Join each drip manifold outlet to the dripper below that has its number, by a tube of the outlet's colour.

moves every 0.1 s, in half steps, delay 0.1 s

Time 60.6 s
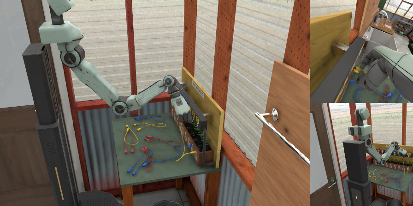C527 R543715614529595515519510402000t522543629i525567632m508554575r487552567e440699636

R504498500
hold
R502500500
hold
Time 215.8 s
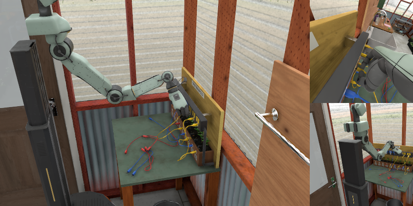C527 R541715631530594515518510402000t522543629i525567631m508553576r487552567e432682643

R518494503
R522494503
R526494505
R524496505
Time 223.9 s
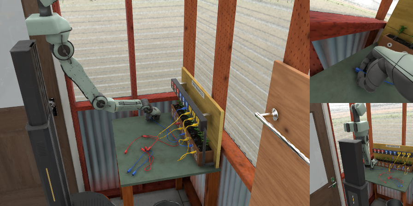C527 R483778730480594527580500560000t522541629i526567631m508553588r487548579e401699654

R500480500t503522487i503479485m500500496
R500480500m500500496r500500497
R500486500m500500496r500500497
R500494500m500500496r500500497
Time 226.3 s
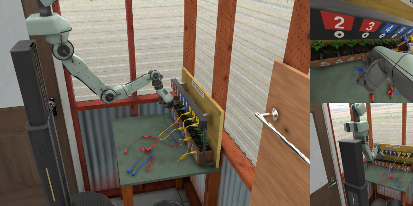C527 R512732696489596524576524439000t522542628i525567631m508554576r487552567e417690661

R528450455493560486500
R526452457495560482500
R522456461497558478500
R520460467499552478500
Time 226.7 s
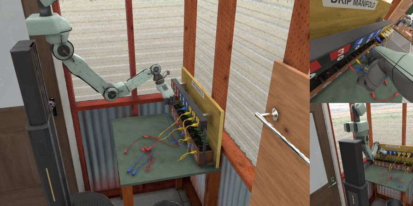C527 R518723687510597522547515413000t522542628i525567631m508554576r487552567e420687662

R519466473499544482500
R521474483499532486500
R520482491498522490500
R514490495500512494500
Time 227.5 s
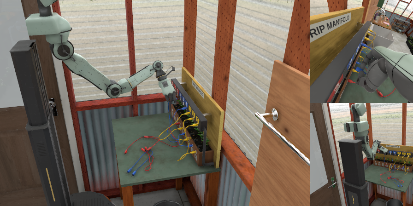C527 R525715682530594515518510402000t522542628i525567631m508554576r487552567e425683665

hold
R504502502
R508502504
R510502504
R512500503
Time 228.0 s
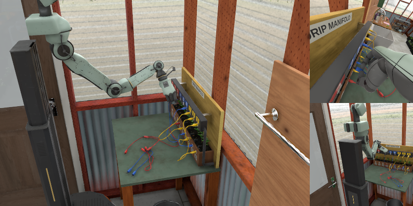C527 R527715682530594515518510402000t522542628i525567631m508554576r487552567e426682666

R512500501
R510498502500500498500
R508498502t505521488i504478484
R506496500
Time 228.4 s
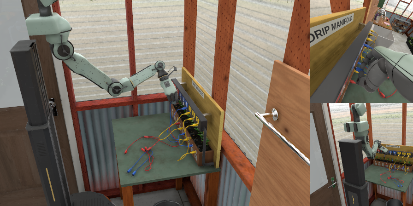C527 R529716682531594515518510402000t522542628i525567631m508554576r487552567e427681666

R506496500
R506498500
hold
hold
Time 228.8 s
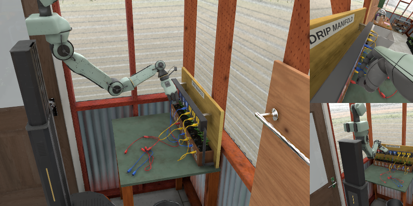C527 R529715683531594515518510402000t523542628i525567631m508554576r487552567e427680666

hold
R504496500
R506494498
R508494500
R512494501
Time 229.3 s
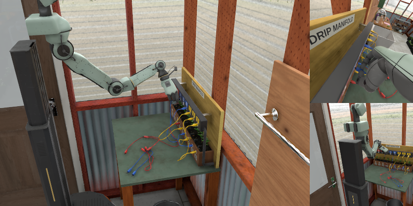C527 R530715683530594515518510402000t523542628i525567631m508554576r487552567e428680666

R518494503
R524494505
R526494505
R524494505
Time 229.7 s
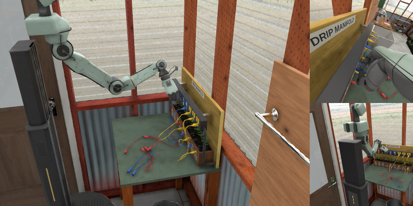C527 R532714683530594515518509402000t521542628i525567632m508554576r487552567e430677667

R524494505t505521487
R524494505
hold
hold
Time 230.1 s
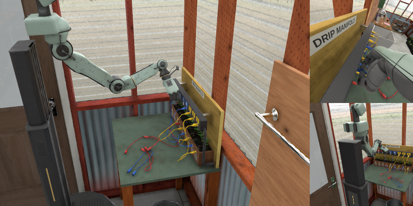C527 R532714683530594515518510402000t518542628i525567632m508554576r487552567e431676667

hold
R512498503
R504500500
R500502498
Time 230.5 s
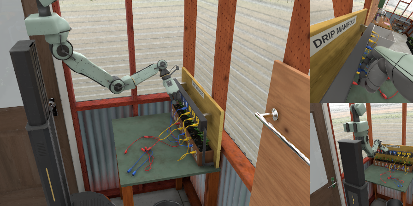C527 R532714683531594515518510402000t518542627i525567632m508554576r487552567e430677667

R496502498
hold
hold
hold
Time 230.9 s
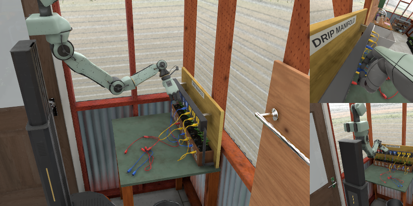C527 R532714683531594515518510402000t519542628i525567632m508554576r487552567e429678667

Rt503511495i502488493
R502502500t499500500i500499500
Rt500499500i500501500
hold
Rt501499500i500501500
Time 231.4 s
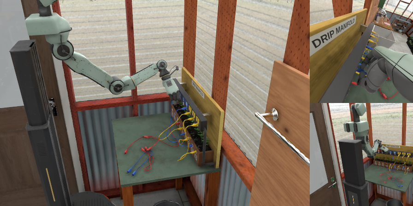C527 R532714683531594515518510402001t519541628i525568632m508554576r487552567e430678667

R500502500t500499500i500502500
R496498498t500495500i499506500m500500501r500500501
R492494496t501490501i498512499m500499506r500498505
R484488491502502500500t502489502i498511499m500498509r500499506
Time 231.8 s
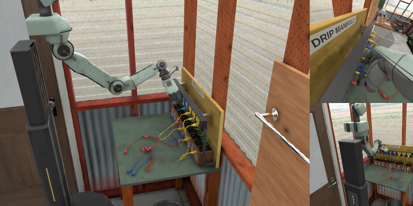C527 R531714682531594515518510402010t519535628i524575632m508553578r487551569e429679666

R477484483504502502500t502495501i499506499m500499509r500499506
R464486464508506502500t502500500m500500507r500499506
R453494442512510503500t501502500r500498505
R446508421512516505500m500500502r500498504
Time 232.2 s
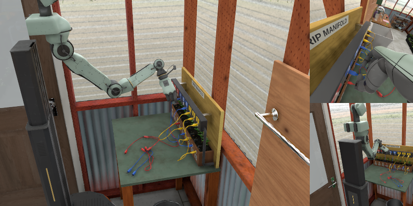C527 R525711677530593518514514402017t522531629i523581631m508552588r487550577e426682664

R442522407512520507500t500501500m500500501
R445536403512526507500
R451546405508530504500
R454554408504532504500
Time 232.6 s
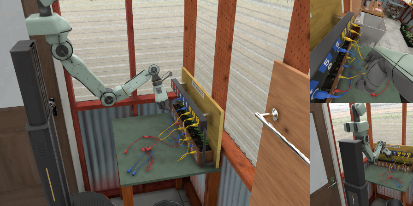C527 R512718654531593521494524403016t522532629i523581631m508552589r487548579e415693650

R456558410500536506500
R456562414498538506500
R456564416496538506500
R456564418494538504500
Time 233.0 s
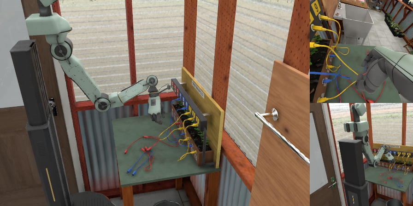C527 R503730637533594514470524408016t522532629i523581631m508552589r487548579e410697644

R456564418492538504500
R454562420490540506500
R452560420492542506500
R450558417494542506500
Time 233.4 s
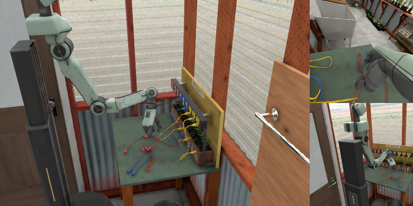C527 R493744618531595498443517420016t522532629i523581631m508552589r487548579e405700639

R450556415494544506500
R450552415494548508500
R450550415496550508500
R448550415498550510500
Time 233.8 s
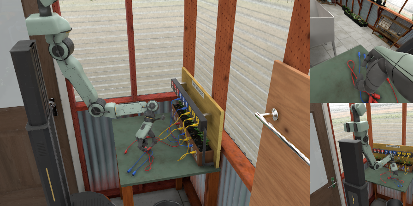C527 R481757598524596485418511444016t522532629i523581631m508552589r487548579e404700634

R446548419498550510500
R449540427498546510500
R455536440500540510500
R466528456500530508500
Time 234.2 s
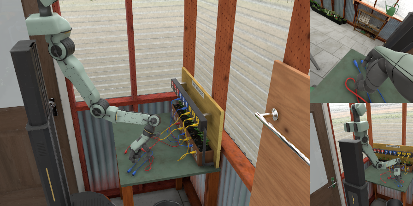C527 R469767581510597477403504477016t522532629i523581631m508552589r487548580e410697626

R475522473500520506500
R485514487498512504500
R494508498
R498504500
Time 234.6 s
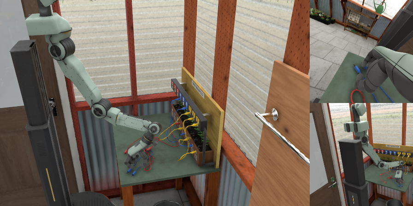C527 R464772576502597476400500491016t522532629i523581631m508552589r487548580e414694620

hold
hold
hold
R492506494500502500500
R485514487500504500500
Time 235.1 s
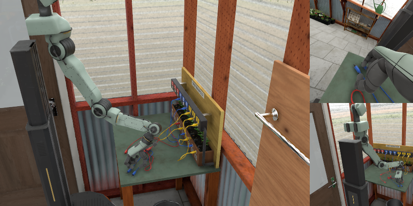C527 R463773575502597476400500492016t522532629i523581631m508552589r487548580e414694620

R481522485502504500500
R485524487500504500500
R490524492500504500500
R496524496
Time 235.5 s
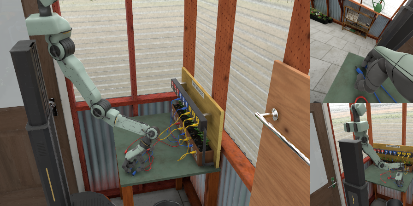C527 R460778572502597476400500495016t522532629i523581631m508552589r487548580e414694618

R498518500
R498512500
R500506500
hold
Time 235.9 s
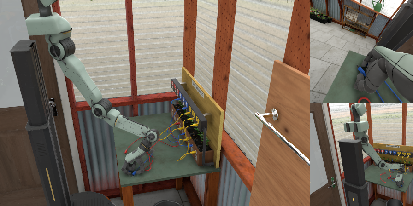C527 R460781572501597476400500495015t522532629i523581630m508552589r487548580e415693618

Rm499500501
hold
Rm500501501
hold
hold
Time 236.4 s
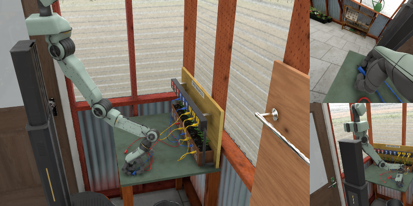C527 R460781572501597476400500495015t522532629i523581630m508553590r487548580e415693618

R500500502i500499500
R500496502t500504500i500496500
R500494502t500505500i500495500
Ri500495500
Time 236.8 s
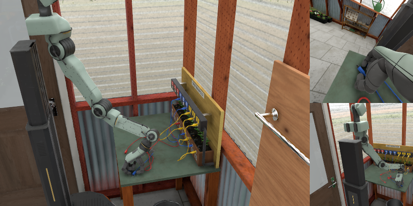C527 R460780572501597476400500495013t522534629i523579630m508553590r487548580e414694618

Ri500495500
R500500500t500501500i501495500
R502498500t500502500i501495500
Rt500503500i500495500
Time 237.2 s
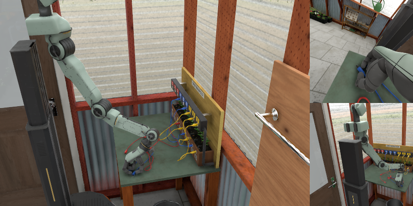C527 R460780572502597476400500495006t522537629i524572631m508553590r487548580e414693618

Rt500503500i500495500
Rt500504500i500495500
R498496500t500499500i500499500
R498494500t501508496i502492495m500499498r500500499
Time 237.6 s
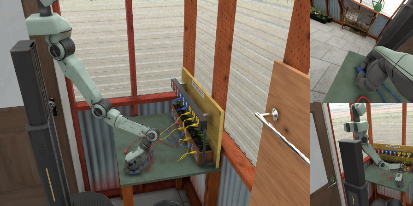C527 R460780572502597476400500495001t522540629i524567631m508553590r487548580e414694618

R500490500t502516491i503485490m500499496r500500496
R500486500t503523487i504480486
R500482500t503522487m500500496r500500496
R500480500t504523487i503478486m500500496r500500497
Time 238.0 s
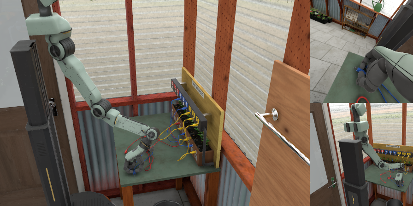C527 R460777572502597476400500495000t522542628i526567630m508552586r487548576e413695618

R500484500m500500496r500500497
R500492500i504478485m500500496r500501497
hold
Rt504524486m500500496r500501497
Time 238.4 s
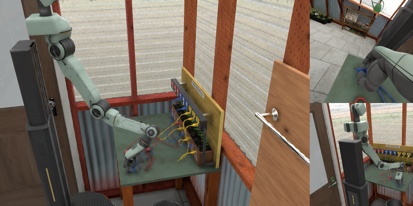C527 R460774572502597476400500495000t522541629i525566632m508552581r487549572e412695619

hold
Rm500501497r500501497
R500498500
R500490500498494498500
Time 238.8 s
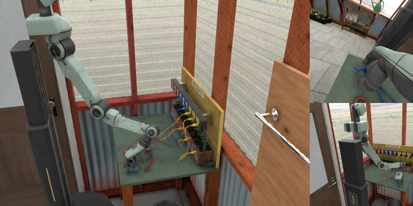C527 R460774572501597476400500495000t522542629i525566632m508553577r487550568e412695619

R500478500498486496500m500501499r499502499
R498464504496476494500
R500452504496470490500
R505448514499464488500
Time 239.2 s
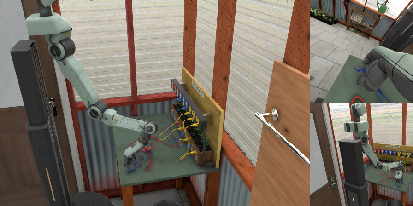C527 R460768573509596475402504481000t522542629i525566632m508554576r486552567e402700623

R515446529499458488500
R518444539499454488500
R524438545503450486500
R528434549505446484500
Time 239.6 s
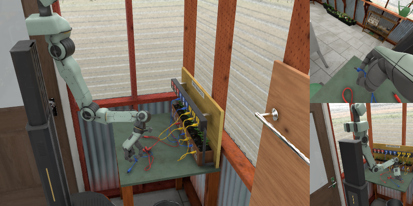C527 R464755579525595481414513451000t522542629i525566632m508554576r486552567e389705629

R528430551507440484500
R526426551507436482500
R522418543507436480500
R516410537507438480500
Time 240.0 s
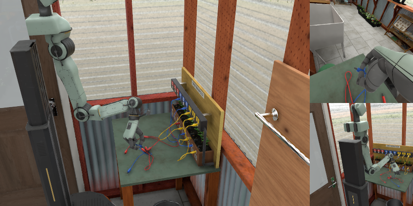C527 R471739591541591502447525419000t522542629i525566632m508554576r486552567e378707632

R511404529505440480500
R505402522503442478500
R503400518503444478500
R501398514501448480500
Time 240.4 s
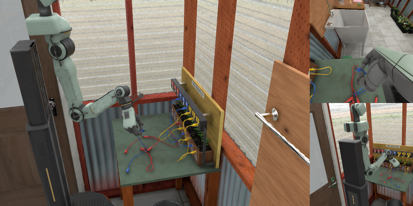C527 R473717599549584525492533406000t522542629i525566632m508554576r486552567e374708632

R499398514501450478500
R499398514501452476500
R499400514501452476500
R499402514503452474500t505523486i505478483
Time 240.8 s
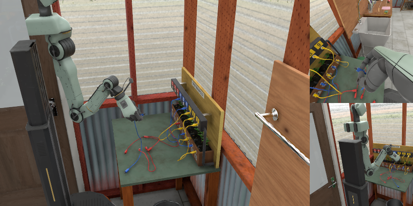C527 R473697602549576542528531409000t522542629i525566632m508554576r486552567e377707630

R499402512505452474500
R500400510507454474500
R498400508505456474500
R496400508503462472500
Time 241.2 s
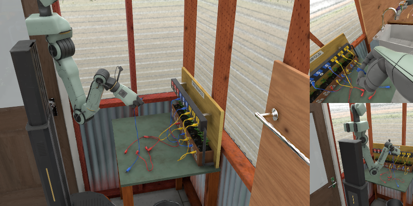C527 R472674606544566561564524427000t522542629i525566631m508554576r486552567e386704619

R494398508503468472500
R494396510503472470500
R494398510504474468500
R494398508504476468500
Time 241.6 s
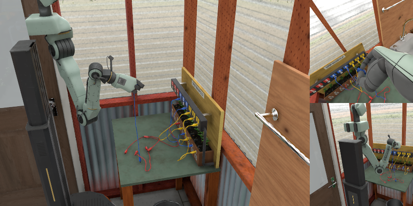C527 R471651609541557572584508446000t522542629i525566631m508554576r486552567e395699606

R494404508505478470500
R496416506507478474500
R498434504507482482500
R498452504505486486500
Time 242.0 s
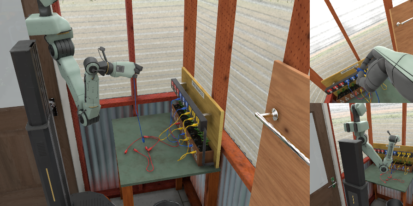C527 R469628611538545581592487464000t522542629i525566631m508554576r486552567e402691593

R500470504504492490500
R500484502502496496500
R500492502502498498500
hold
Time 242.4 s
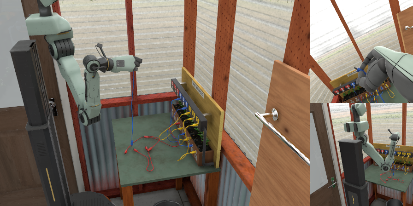C527 R468622612536542583593483469000t522542629i525566631m508554576r486552567e403689590

hold
hold
hold
hold
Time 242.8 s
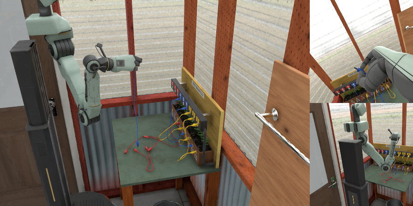C527 R468622612536541584593483469000t522542629i525566631m508554576r486552567e403690591

hold
hold
hold
hold
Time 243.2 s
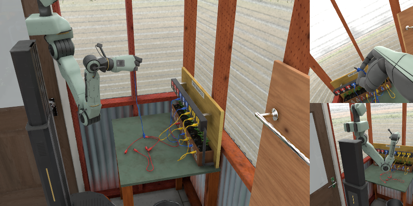C527 R468622612536541584593483469000t522542629i525566631m508554576r486552567e403690591

hold
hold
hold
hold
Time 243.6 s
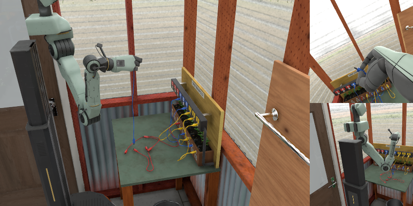C527 R468622612536541584593483469000t522542629i525566631m508554576r486552567e403690591

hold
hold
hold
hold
